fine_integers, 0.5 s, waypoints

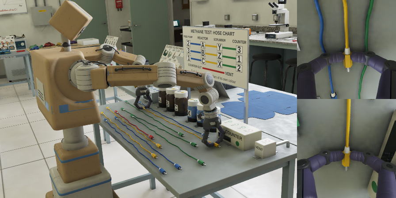R 532 -414 3, 13 0 -99, 99 3 13, 8, tips 0 -12 129, 0 12 131. L 516 271 2, 0 0 -100, -100 -2 0, 9, tips 0 15 129, 0 -11 129. Base. Camera -307 -1491 629, 42 86 -28, 89 -46 -7
53226,-41418,330,21214,21871,1400,798,0,-1234,12881,0,1224,13105,51599,27066,156,-22381,22038,16,901,0,1460,12897,0,-1101,12938,0,0,0

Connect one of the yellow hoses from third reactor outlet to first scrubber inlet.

53217,-41144,1046,21303,21852,1656,0,0,346,11792,0,-1577,10906,51637,26793,937,-22455,22020,-242,0,0,653,12591,0,105,12398,3,-2,0
